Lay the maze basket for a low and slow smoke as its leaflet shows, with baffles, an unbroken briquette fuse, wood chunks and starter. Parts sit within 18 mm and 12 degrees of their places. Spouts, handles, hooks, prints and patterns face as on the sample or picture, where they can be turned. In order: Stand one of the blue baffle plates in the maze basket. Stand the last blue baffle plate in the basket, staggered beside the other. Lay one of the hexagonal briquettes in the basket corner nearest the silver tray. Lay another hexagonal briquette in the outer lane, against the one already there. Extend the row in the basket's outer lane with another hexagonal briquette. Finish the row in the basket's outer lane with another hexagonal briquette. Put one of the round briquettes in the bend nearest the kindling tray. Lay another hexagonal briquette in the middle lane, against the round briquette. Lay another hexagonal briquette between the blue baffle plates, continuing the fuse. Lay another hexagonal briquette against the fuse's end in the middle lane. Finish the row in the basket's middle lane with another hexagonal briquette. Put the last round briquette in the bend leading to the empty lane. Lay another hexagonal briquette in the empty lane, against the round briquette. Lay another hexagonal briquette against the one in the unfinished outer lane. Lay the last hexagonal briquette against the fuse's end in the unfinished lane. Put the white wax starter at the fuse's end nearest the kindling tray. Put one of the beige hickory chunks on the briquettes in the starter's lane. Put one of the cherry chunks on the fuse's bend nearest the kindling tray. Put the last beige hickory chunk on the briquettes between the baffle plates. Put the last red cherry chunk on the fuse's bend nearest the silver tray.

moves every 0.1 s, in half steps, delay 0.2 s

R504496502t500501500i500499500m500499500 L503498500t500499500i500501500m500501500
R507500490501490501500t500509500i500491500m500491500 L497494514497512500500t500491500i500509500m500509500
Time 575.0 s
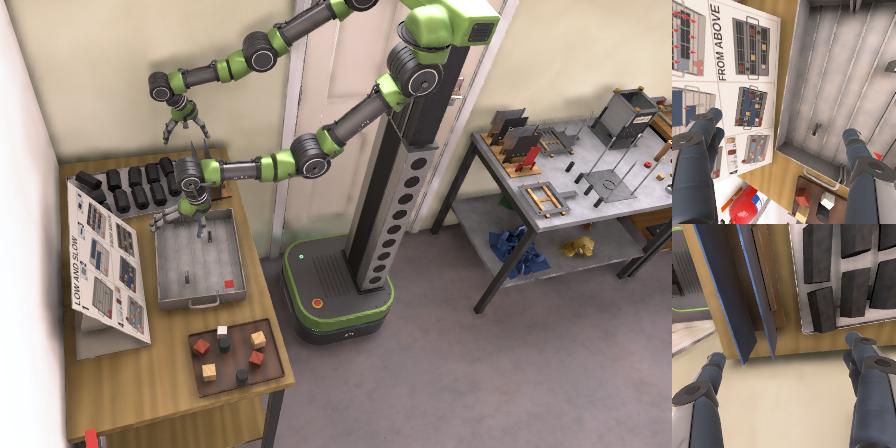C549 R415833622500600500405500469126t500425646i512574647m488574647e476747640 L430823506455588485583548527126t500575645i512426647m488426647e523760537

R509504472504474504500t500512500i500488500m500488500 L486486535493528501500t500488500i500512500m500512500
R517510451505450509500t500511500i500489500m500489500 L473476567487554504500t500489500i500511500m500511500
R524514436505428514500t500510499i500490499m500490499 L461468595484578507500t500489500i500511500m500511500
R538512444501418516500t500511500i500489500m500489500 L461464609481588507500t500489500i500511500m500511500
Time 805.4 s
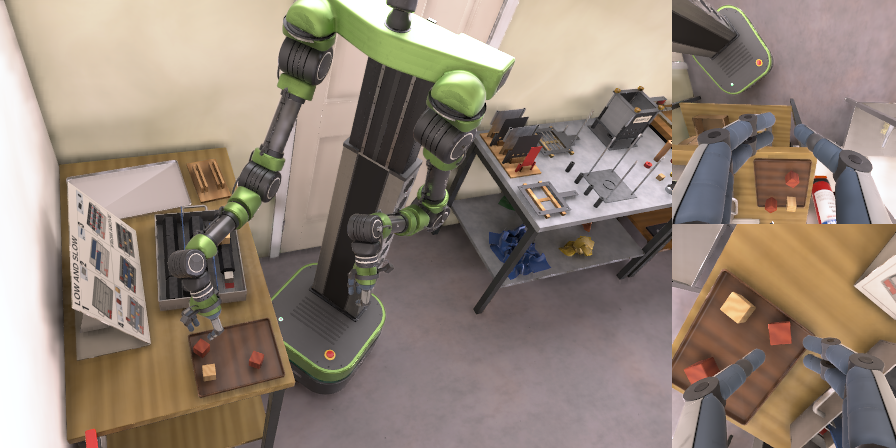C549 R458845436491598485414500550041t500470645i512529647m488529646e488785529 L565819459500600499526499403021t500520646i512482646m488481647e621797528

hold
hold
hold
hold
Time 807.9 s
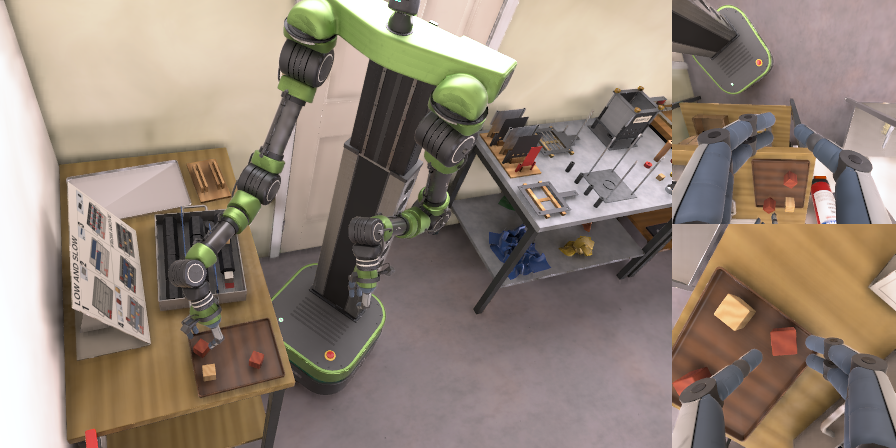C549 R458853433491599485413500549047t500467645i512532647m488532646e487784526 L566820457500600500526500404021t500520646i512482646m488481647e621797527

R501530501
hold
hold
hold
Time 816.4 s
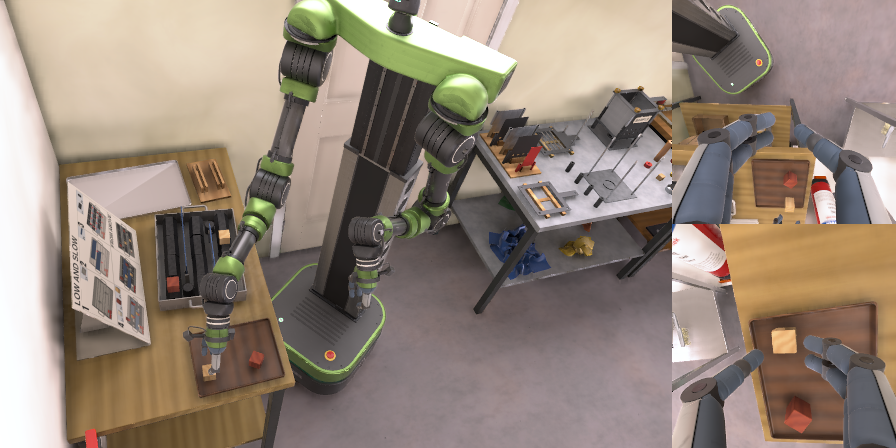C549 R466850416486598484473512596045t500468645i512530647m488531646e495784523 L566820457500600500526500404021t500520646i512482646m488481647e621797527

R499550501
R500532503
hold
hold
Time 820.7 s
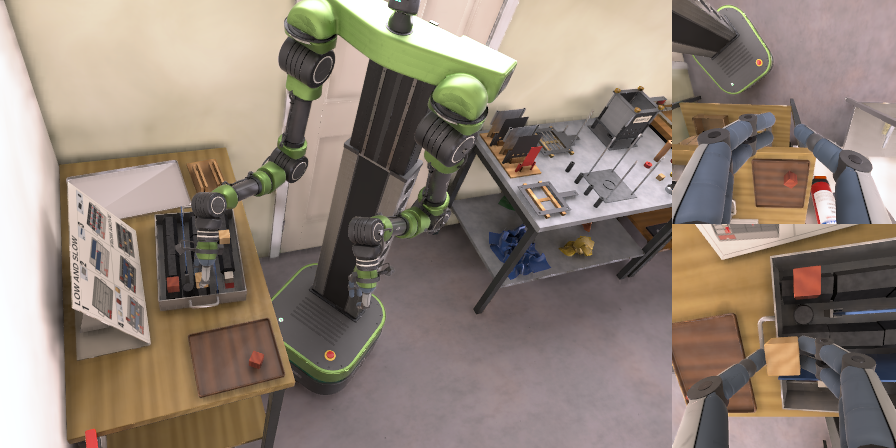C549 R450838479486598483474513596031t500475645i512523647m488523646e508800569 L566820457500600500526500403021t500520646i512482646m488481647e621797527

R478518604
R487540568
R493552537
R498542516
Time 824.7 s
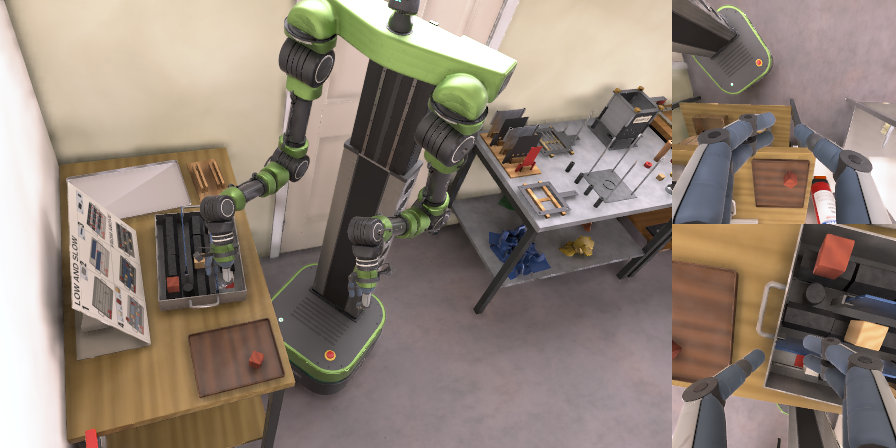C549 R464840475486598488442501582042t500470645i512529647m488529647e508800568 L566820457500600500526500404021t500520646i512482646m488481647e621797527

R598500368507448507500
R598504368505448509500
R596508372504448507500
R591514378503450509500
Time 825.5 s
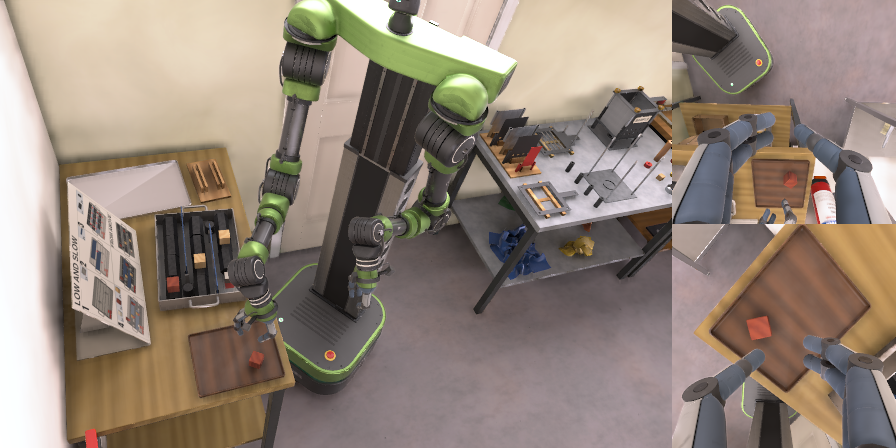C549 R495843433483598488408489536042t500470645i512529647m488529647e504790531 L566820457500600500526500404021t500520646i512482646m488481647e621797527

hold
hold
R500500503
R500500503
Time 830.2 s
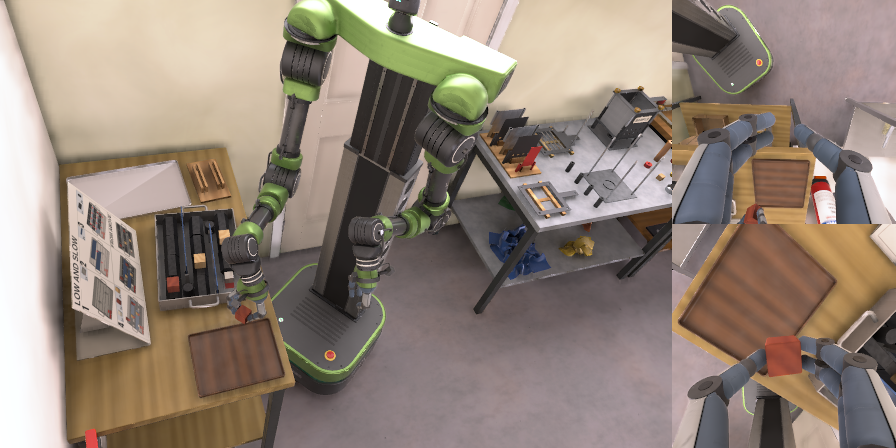C549 R484838452482598490414489551030t500475645i512523646m488522646e504796546 L566820457500600500526500403021t500520646i512482646m488481647e621797527

R423490648501538501500
R423496648503538500500
R423498648503538500500
R424500647501538501500
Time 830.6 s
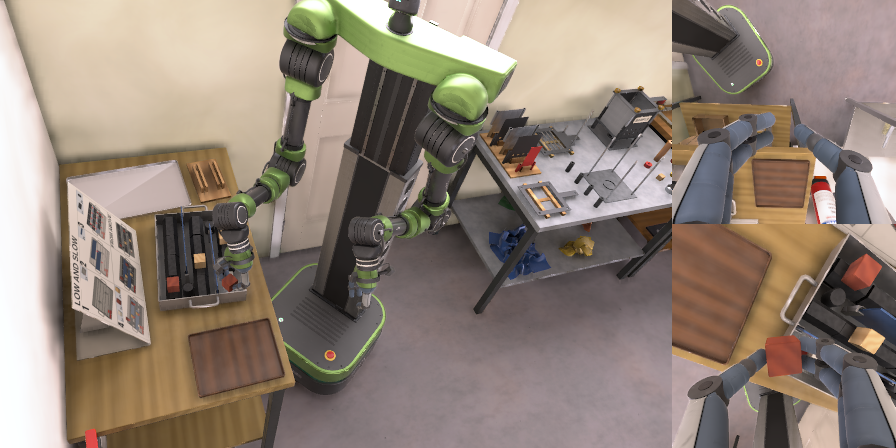C549 R471835476480598494427489567030t500475645i512523646m488522646e507800563 L566820457500600500526500403021t500520646i512482646m488481647e621797527

R424500647501538501500
R424500647501538501500
R423500645501538501500
R421502647501538501500
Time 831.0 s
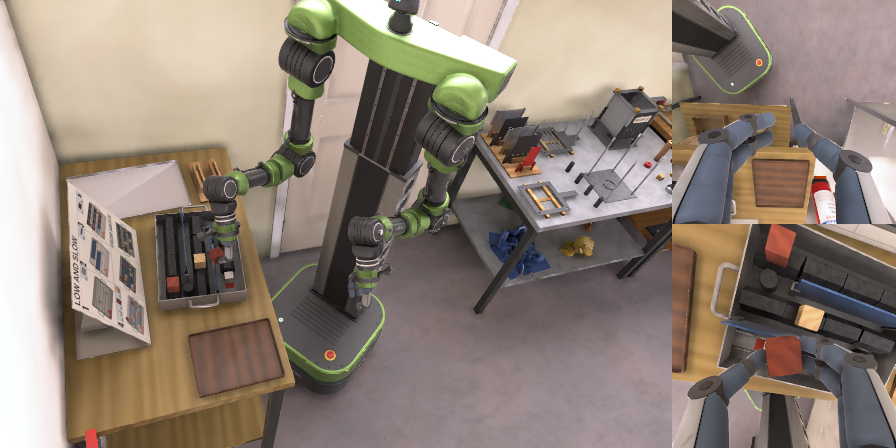C549 R458834499479598499443489581030t500475645i512523646m488522646e514801576 L566820457500600500526500403021t500520646i512482646m488481647e621797527

R421502647501538501500
R424502647501538501500
R430510636501536501500
R441526615501530501500
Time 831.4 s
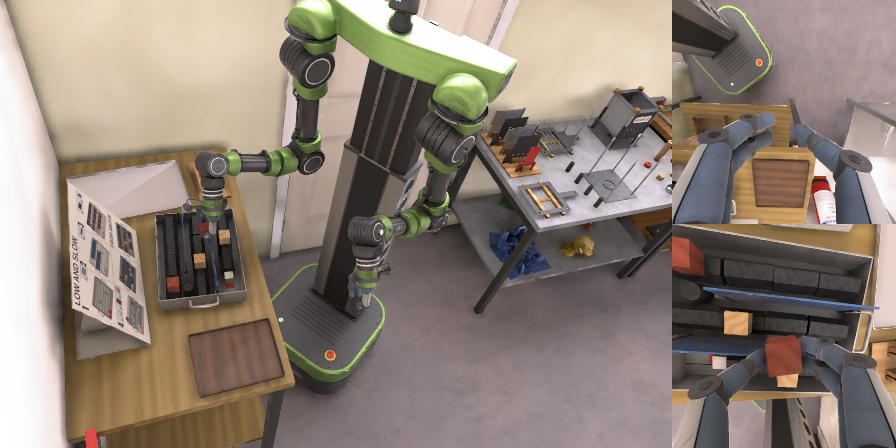C549 R446835523480598503461489591030t500475645i512523646m488522646e521800580 L566820458500600500526500404021t500520646i512482646m488481647e621797527

R457544582501522501500
R475558549
R488552522
R497534508
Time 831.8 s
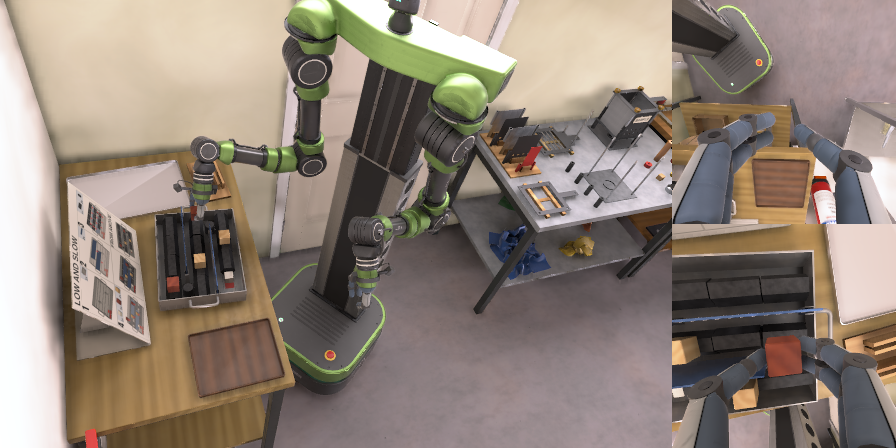C549 R437838539480598506475489596030t500475645i512523646m488522646e524800578 L566820458500600500526500404021t500520646i512482646m488481647e621797527

R500516503
hold
hold
hold
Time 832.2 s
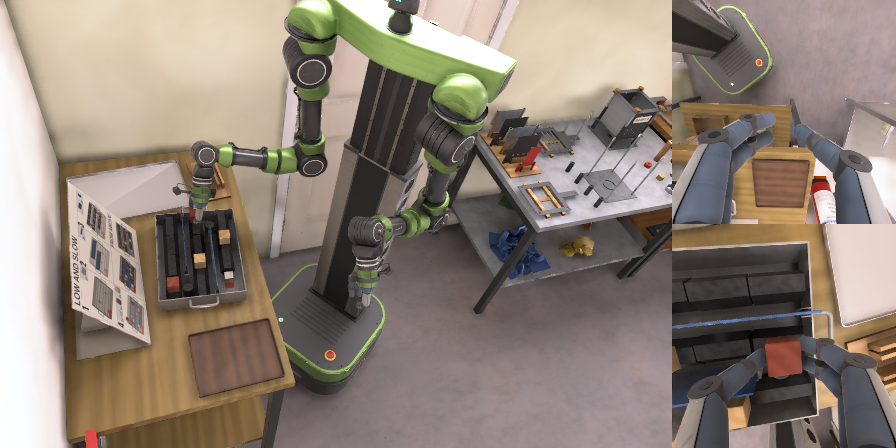C549 R435845542480598507477488597030t500475645i512523646m488522646e525800578 L566820458500600500526500404021t500520646i512482646m488481647e621797527

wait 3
R503498500
hold
hold
R501514501
R501530501500498497500
R501542501
R500542500
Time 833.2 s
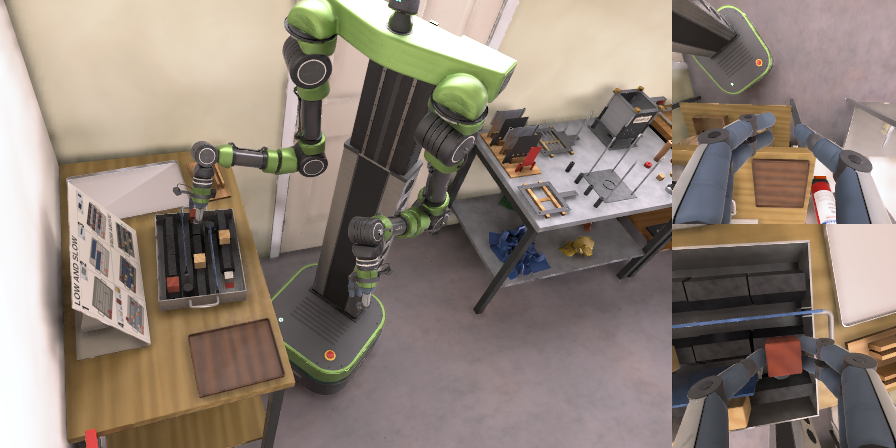C549 R436845542480598507477488597030t500475645i512523646m488522646e525800578 L566820458500600500526500404021t500520646i512482646m488481647e621797527

R501530501
R501516501
hold
hold
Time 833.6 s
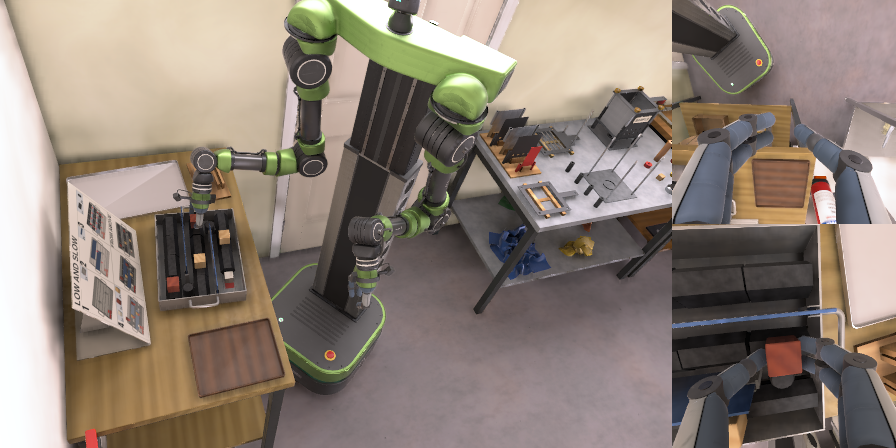C549 R436852542482598507476488596030t500475645i512523646m488522646e525800578 L566820458500600500526500404021t500520646i512482646m488481647e621797527

hold
Rt500505499i500496499m500496499
Rt500499500i500499500m500499500
Rt500498500i500502500m500502500
Rt500497500i500503500m500503500
Rt500497500i500504500m500504500
hold
Ri500503500m500504500
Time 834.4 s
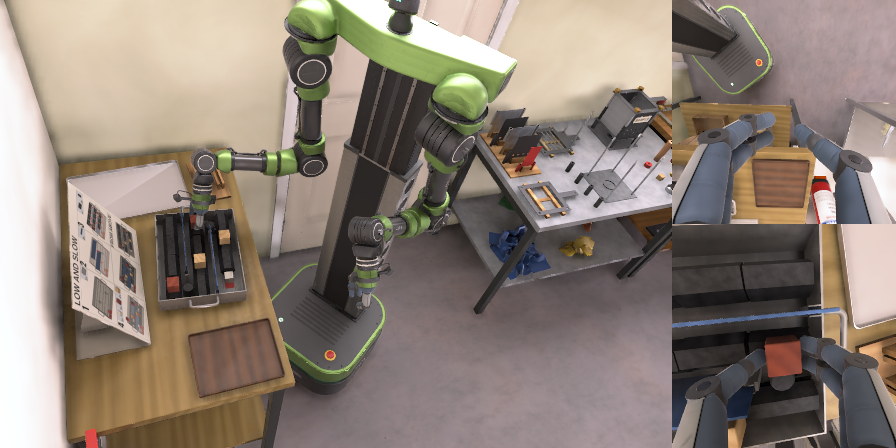C549 R436852542481598507476488596034t500473645i512525646m488524647e525800578 L566820458500600500526500404021t500520646i512482646m488481647e621797527

hold
R501486501
R501464501t500499500
R503438503
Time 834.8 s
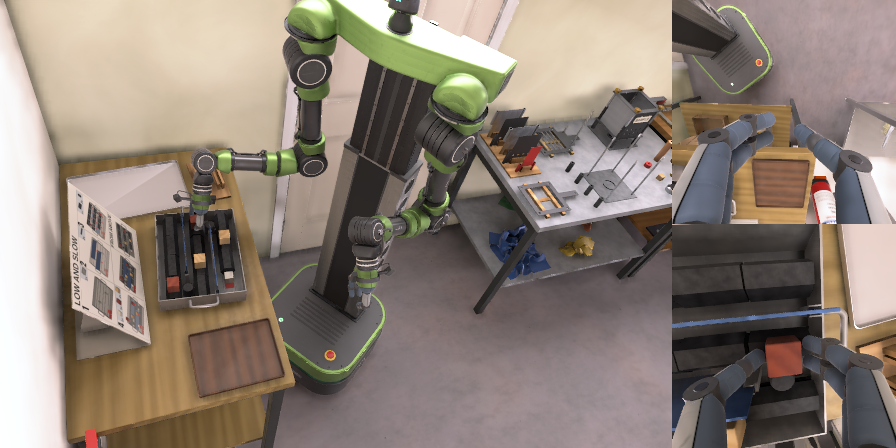C549 R436852542481598507476488596040t500471645i512528646m488528647e525800578 L566820458500600500526500404021t500520646i512482646m488481647e621797527

R507416504
R520398509
R538384516
R550388521
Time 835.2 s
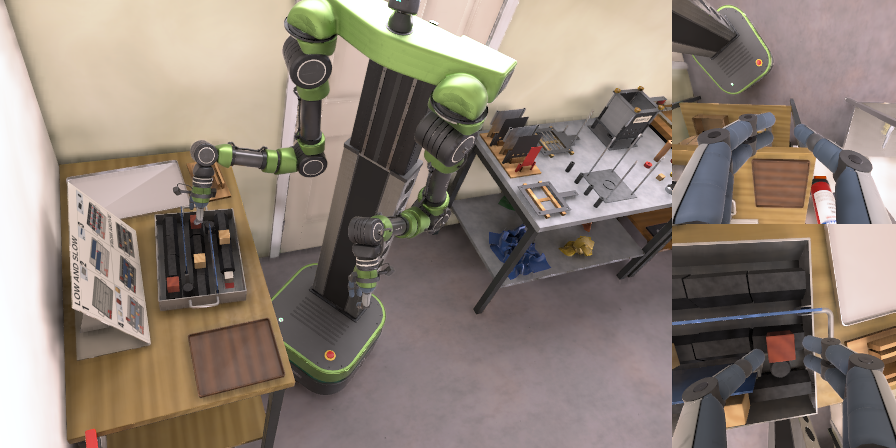C549 R436842542481598507476488596042t500470645i512529646m488529647e525800577 L566820458500600500526500404021t500520646i512482646m488481647e621797527

R549404520
R536432515
R521462510
hold
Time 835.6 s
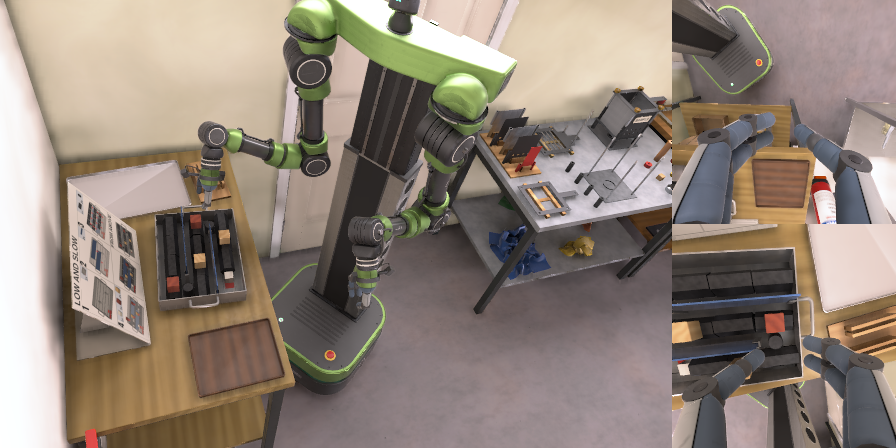C549 R443825545481598507476489597042t500470645i512529646m488529647e528799578 L566820458500600500526500404021t500520646i512482646m488481647e621797527

hold
hold
hold
hold
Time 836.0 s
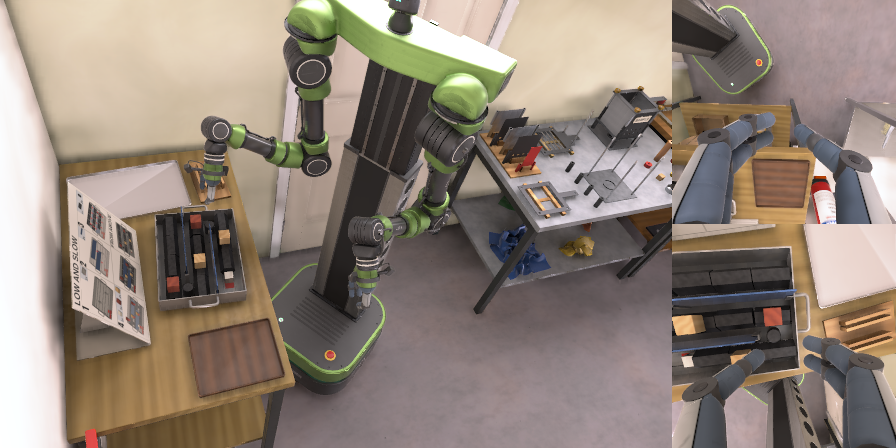C549 R445822546481598507476488596042t500470645i512529646m488529647e528799578 L566820458500600500526500404021t500520646i512482646m488481647e621797527

hold
hold
hold
hold
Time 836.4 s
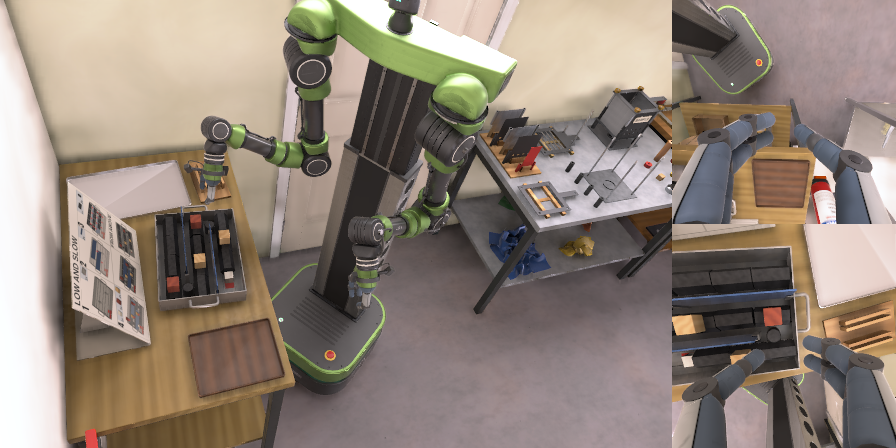C549 R445822546481598507476488596042t500470645i512529646m488529647e528799578 L566820458500600500526500404021t500520646i512482646m488481647e621797527

hold
hold
hold
hold
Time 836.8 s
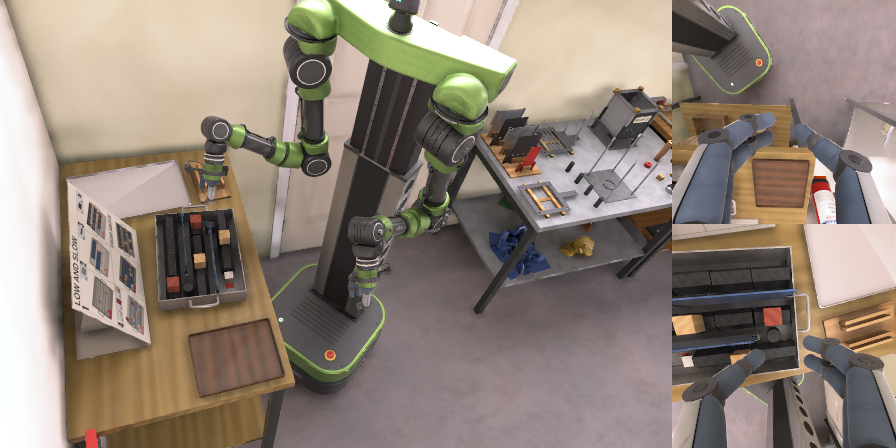C549 R445822546481598507476488596042t500470645i512529646m488529647e528799578 L566820458500600500526500404021t500520646i512482646m488481647e621797527

done
